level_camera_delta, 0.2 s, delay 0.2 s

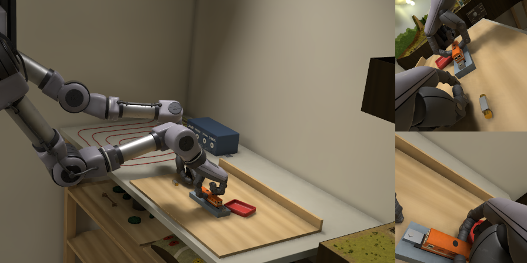R 102 735 1592, 3 100 2, 94 -4 33, 6, tips 15 31 109, 22 59 110, 5 44 69, -11 40 60, -27 38 56. L 34 767 1745, 10 99 -14, -65 17 74, 0, tips 33 -78 95, 27 -115 119, 5 -40 64, -11 -37 59, -27 -36 54. Base. Camera 769, 3 32 95, 100 -9 0

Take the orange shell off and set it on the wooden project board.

R501492499500500500494t504523487i499478484m500500496r500501497l500501498 L498506499502499502500t500500500i499508503m500500501r500500501l500500500 B500500500
